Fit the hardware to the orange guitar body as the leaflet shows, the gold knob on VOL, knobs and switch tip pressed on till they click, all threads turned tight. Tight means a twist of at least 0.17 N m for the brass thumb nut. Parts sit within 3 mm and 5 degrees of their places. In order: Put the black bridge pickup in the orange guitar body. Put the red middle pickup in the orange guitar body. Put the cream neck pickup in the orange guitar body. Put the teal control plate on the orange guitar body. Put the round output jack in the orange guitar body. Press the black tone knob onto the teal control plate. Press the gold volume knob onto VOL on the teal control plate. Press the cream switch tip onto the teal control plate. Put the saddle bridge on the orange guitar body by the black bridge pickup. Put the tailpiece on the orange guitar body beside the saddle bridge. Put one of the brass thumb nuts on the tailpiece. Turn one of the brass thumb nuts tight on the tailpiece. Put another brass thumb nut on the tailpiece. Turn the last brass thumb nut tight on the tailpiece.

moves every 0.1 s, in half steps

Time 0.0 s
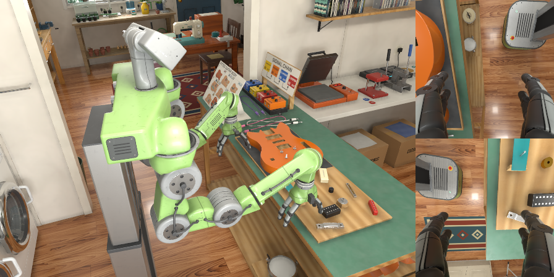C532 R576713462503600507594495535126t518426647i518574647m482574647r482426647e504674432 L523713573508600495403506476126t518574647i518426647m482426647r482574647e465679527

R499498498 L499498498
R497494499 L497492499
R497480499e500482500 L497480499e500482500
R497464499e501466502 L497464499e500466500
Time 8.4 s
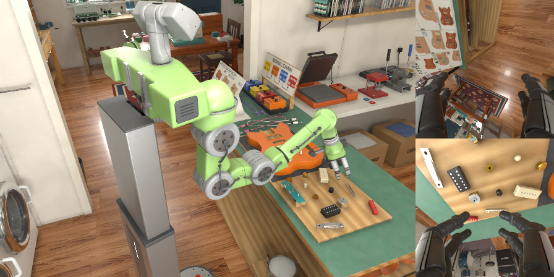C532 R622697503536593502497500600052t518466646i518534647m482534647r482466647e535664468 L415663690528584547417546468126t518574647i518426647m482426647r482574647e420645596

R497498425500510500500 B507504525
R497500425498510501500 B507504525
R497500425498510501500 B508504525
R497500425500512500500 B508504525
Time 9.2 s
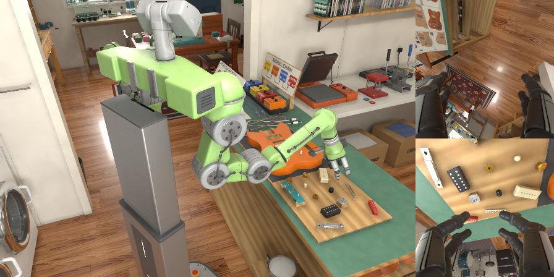C532 R622697503536593502497500600052t518466646i518534647m482534647r482466647e533667475 L384663688520584551423546455126t518574647i518426647m482426647r482574647e406645596

R498500427500510500500 B507504524
R497500429500510500500 B507503524
R499500431498510501500 B507503524
R499500431498510501500 B507504524
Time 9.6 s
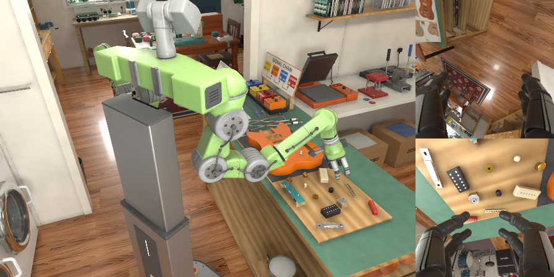C532 R622697503536593502497499600052t518466646i518534647m482534647r482466647e533669479 L371664685516584552427546449126t518574647i518426647m482426647r482574647e400644594

R499500431500510500500 B507504523
R498500434500510500500 B506504522
R498500434498510501500 B506503522
R498500434498508501500 B506503522
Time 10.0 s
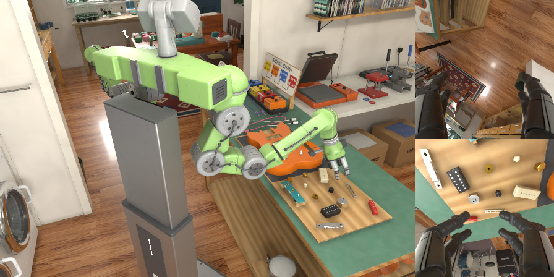C532 R622697503536593502497499600052t518466646i518534647m482534647r482466647e532669483 L358664682513584553431546444126t518574647i518426647m482426647r482574647e393644593

R499500436500508500500 B506503521
R501502439500508500500 B506504520
R500500442499508498500 B506503520
R499500444499508498500 B506503520
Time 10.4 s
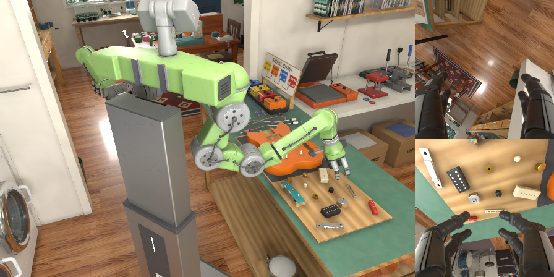C532 R622697503536593502497499600052t518466646i518534647m482534647r482466647e531670488 L348663678509584554434546440126t518574647i518426647m482426647r482574647e387644591

R499500444498508501500 B505503519
R499500444498508501500 B505503518
R499500447500508500500 B505503517
R501500451500506500500 B505502516
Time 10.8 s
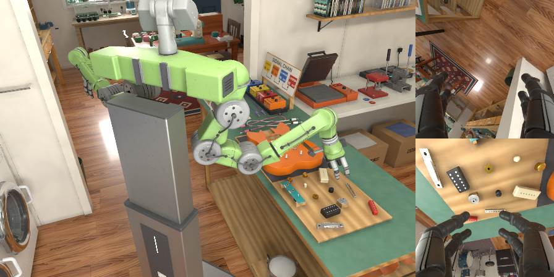C532 R622697503536593502497500600052t518466646i518534647m482534647r482466647e530670492 L337664673506584554438546436126t518574647i518426647m482426647r482574647e382644590

R500500453500506500500 B504502516
R501500455500506500500 B504502515
R500500458500506500500 B504503514
R500500461498506501500 B504502513
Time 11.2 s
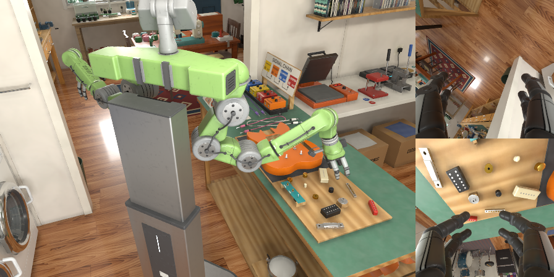C532 R622697503536593502496499600052t518466646i518534647m482534647r482466647e530671496 L331663670504584554440546434126t518574647i518426647m482426647r482574647e378644588

R499500463498506501500 B504502512
R500500465500504500500 B504502511
R501502467500504500500 B503502511
R502502468500504500500 B502501510
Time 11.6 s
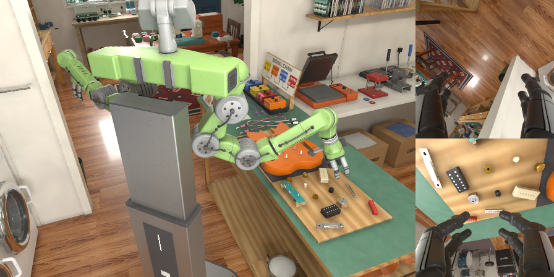C532 R622697504536593502496500600052t518466646i518534647m482534647r482466647e530671499 L324664667502584554443546431126t518574647i518426647m482426647r482574647e375644587

R501500471500504500500 B502501508
R501500474500504500500 B502501507
R499500479 B502501507
R500500484500502500500 B502501506
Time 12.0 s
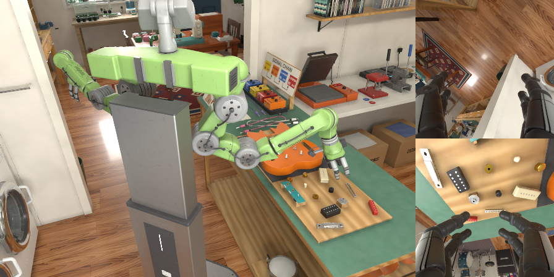C532 R622697503536593502496500600052t518466646i518534647m482534647r482466647e530671500 L320663664500584554445546430126t518574647i518426647m482426647r482574647e373644586

R502500487500502500500 B502501504
R503500489 B501501503
R501500490 B501500503
R501500490500502500500
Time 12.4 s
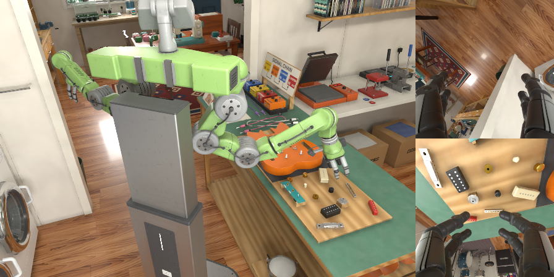C532 R622697504536593502496500600052t518466646i518534647m482534647r482466647e530671501 L318664663500584554446545429126t518574647i518426647m482426647r482574647e373644585

hold
hold
hold
hold
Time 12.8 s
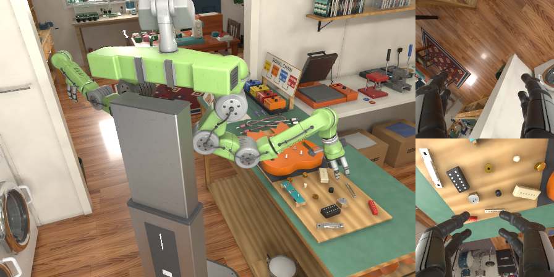C532 R622697503536593501497500600052t518466646i518534647m482534647r482466647e530671502 L318663663500584554446546429126t518574647i518426647m482426647r482574647e373644585

R501486497
R500474493e513500499 Le500498500
R496472474500498500500e511500496
R491478454501492502500
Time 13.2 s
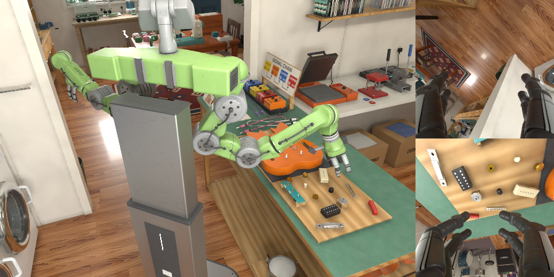C532 R621692500536593502495500600052t518466646i518534647m482534647r482466647e531671501 L318663663500584554446546429126t518574647i518426647m482426647r482574647e373644585

R487496431499486503500
R483522421499480503500
R485556436499474503500
R492582458499474503500
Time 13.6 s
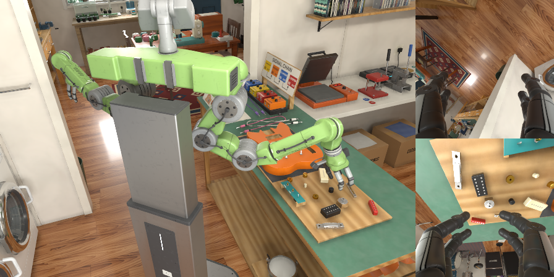C532 R618699487534594508479500598052t518466646i518534647m482534647r482466647e529671498 L318663663500584554446546429126t518574647i518426647m482426647r482574647e373644585

R496590477499476503500
R498586489498480501500
R500568493498486501500
R500546496500490500500
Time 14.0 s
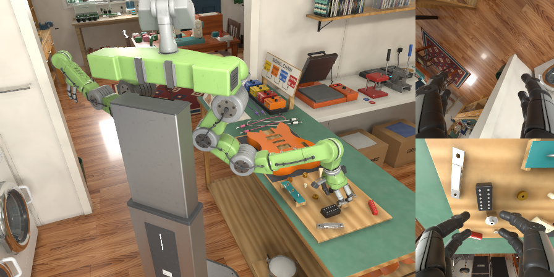C532 R617716484531594512466500594052t518466646i518534647m482534647r482466647e527677498 L318663663500584554446546429126t518574647i518426647m482426647r482574647e373644585

R499530498
R499522498500498500500
R501514497
R502510499
